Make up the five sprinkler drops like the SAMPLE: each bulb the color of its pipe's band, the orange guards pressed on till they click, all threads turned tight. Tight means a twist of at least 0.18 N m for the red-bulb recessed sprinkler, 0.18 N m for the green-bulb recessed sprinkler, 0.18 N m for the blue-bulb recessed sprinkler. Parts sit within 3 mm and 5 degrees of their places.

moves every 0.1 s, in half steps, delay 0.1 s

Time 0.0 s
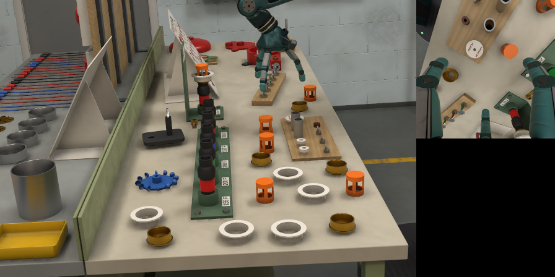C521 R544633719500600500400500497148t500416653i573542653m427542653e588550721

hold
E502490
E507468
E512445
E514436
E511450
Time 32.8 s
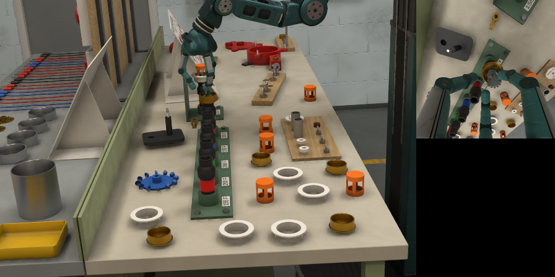C521 R493626690500600500600500496039t500474653i529517654m478512652e572581710

R539500511i491495497
R522502534i497498499
R507504550i501500500
R494506556t500506498
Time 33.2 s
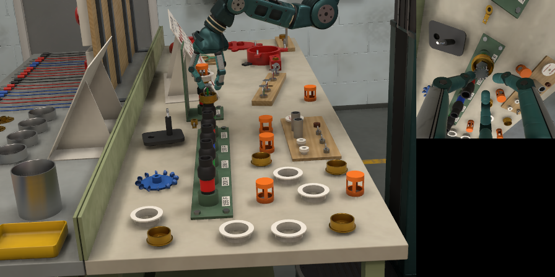C521 R497626693499600500600501496040t500466655i521512652m477513652e577584713

R482504546t500510497
R466498520t500508497
R458498497t500501499
R456498474t500499500m504498499
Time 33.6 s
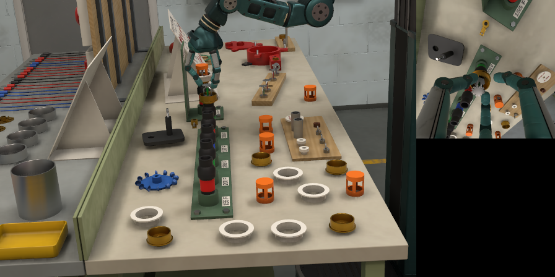C521 R494626699501600500600499496039t500476652i523513652m471517654e574583714

R460500463t500498501m509495497
R483502460m511494497
R511500463m505497499
R534498469m501500500
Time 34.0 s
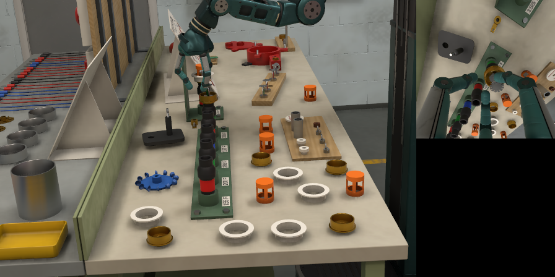C521 R488626692500600501600500496038t500474652i527516653m479512652e568580710

R547500476m499501501
R531502499i491495498
R504504525i490494498
R491504531i496498499
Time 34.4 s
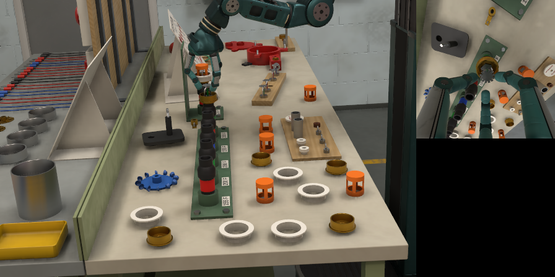C521 R495626691500600500600500496036t500474652i524514653m478513653e573582711

Ri499500500
hold
Ri502501500
hold
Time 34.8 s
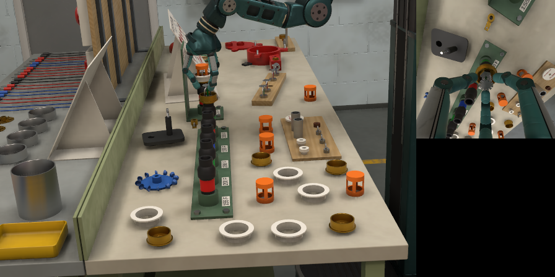C521 R493627694500600500600500496035t500474652i522513652m478513653e573582712

hold
R477500502
R459498501
R474496485
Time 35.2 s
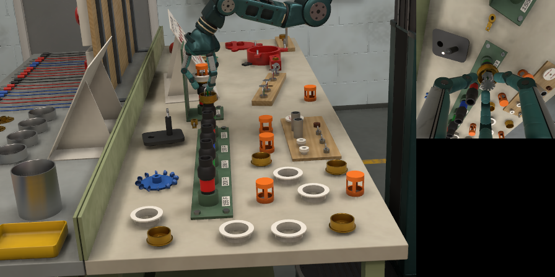C521 R489626694500600500600500495036t500474652i523513652m478513653e569580712

R504500468
R530500467
R545500473i495497499
R548500492i490494498
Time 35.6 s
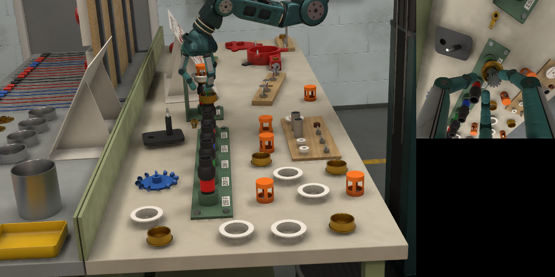C521 R493626690500600500600500496041t500474652i530517654m478513653e572581710

R538500515i489494498
R522502534i496498499
R508502548i500500499
R495506554t500506498i502501500
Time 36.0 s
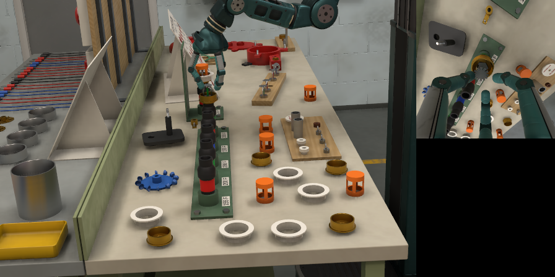C521 R497626693499600500600501496040t500466654i521512652m478513653e577584713

R482504544t500510498
R468498519t500508498
R458498497t500501500
R455500476
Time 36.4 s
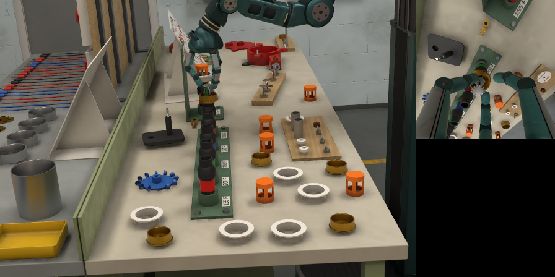C521 R493626699501600500600499496040t500476652i522513652m470518655e572582714

R461500465m509495497
R483502460t500499500m511494496
R509500461t500499500m505497498
R534498469m501500500
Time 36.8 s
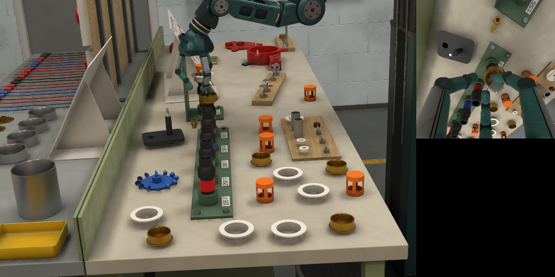C521 R488626692500600501600500496038t500474652i527515653m479512652e568580710

R551500474m498501501
R551500488i491495498
R539502511i491495498
R520502534i497498499
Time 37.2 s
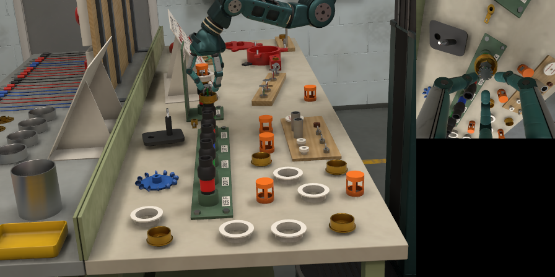C521 R497626689500600500600500496036t500474652i523514653m477513652e574582711

R505504550i499500500
R494506556t500505499i501501500
R483504548t500510498
R466498520t500508498
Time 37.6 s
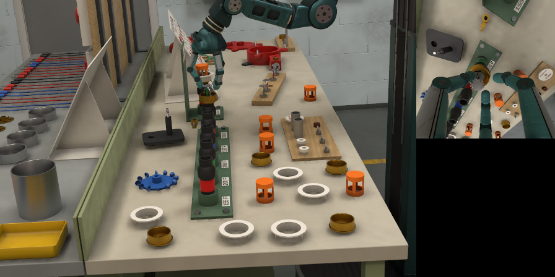C521 R496627698500600500600500496037t500471653i522513652m477513652e577584714

R458500495t500502499
R456500474t500499500m504498499
R460500464m509495497
R483502460m511494497
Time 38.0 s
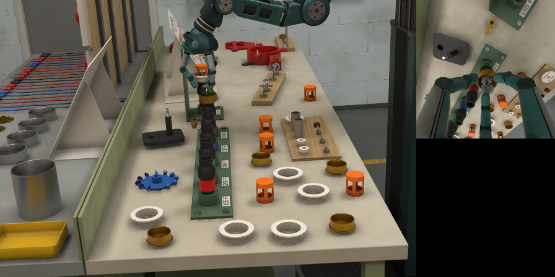C521 R489627695500600500600500496037t500475652i522513652m474515653e569580712

R511500461
R534498469m501500500
R549500474
R549500488i491495498m498501501
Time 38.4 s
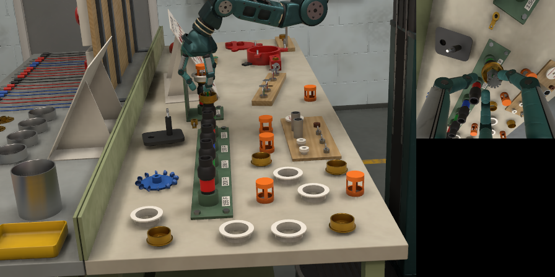C521 R492627691500600500600500496040t500474652i530517654m479512652e570580710

R539500511i491495498
R522502534i497498499
R507504550t500501500i499500500
R494506556t500505499i501501500
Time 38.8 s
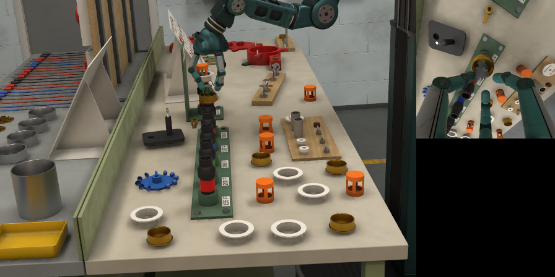C521 R497626693499600500600501496040t500466654i521512652m478513653e577584713

R483506548t500509498
R466498520t500508498
R458498495t500502499
R454498474t500499500
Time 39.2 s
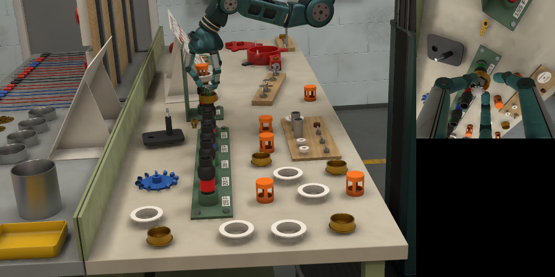C521 R494627699501600500600499496040t500476652i522513652m470517655e572582714

R456500462m508495497
R483502460m511494496
R508500465m505497498
R530498491m501500500
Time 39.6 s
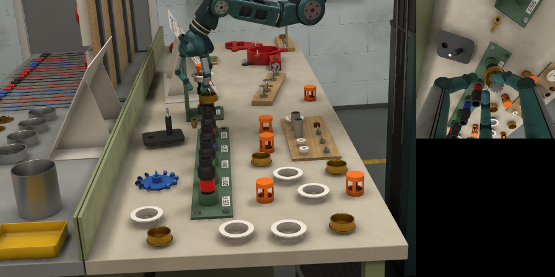C521 R488627692500600501600500496037t500474652i526515653m479512651e568580711

R541500511
R530500513i495497499m498501501
hold
Ri499500500
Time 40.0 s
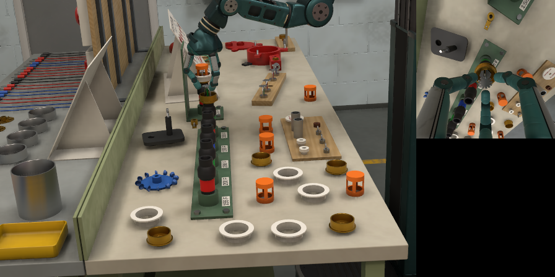C521 R494627693500600500600500496035t500474652i523513652m478513652e573582712

hold
hold
hold
hold
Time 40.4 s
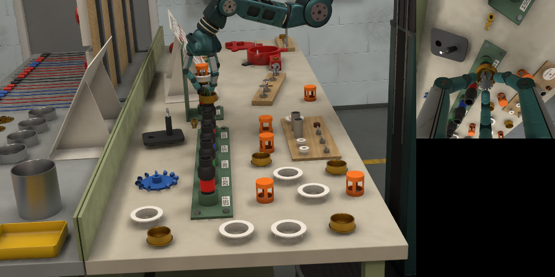C521 R493627694500600500600500495036t500474652i522513652m477513652e573582712

hold
Rt500505500i496498500m504497500
Rt500510500m509495500
Rt500505500i496498500m504498500
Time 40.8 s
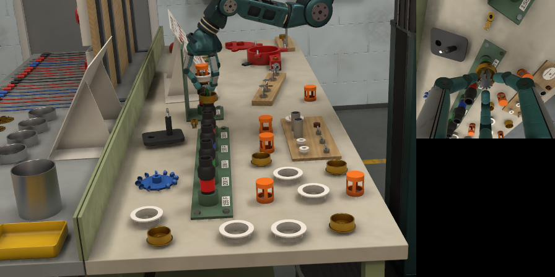C521 R493627694500600500600500495032t500476652i521512652m479512652e573582712

Rt500505500i496497500m504497500
R502500500t500499500i496497500m500500499
Rt500506498i494497497m507496497
Rt500517492i482489489m520488489
Rt500521489i478487485m524486485
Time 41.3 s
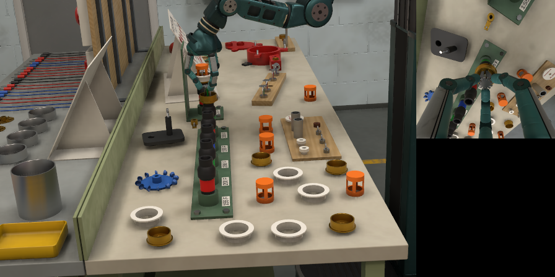C521 R494627694500600500600500495025t500479653i518510653m482510653e573582712

Ri479488487
Rt500521489i476486485m525485484
Rt500524487i473484481m529483480
Rt500527484i470482477m532481476
hold
R500498500500514500500t500526484i470483478m531481477
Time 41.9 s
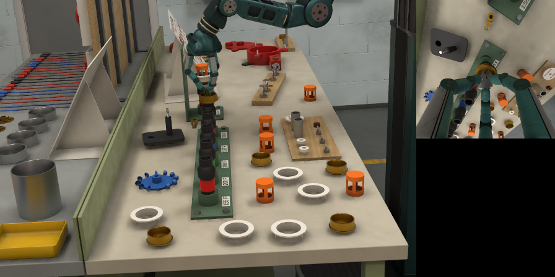C521 R493627694500600500600500495021t500482652i516510651m484509652e573582712

R500498500500538500500
R502498500500556500500
R502498500500564500500t500527484i469482477m532481475
R502498500500552500500m532481475
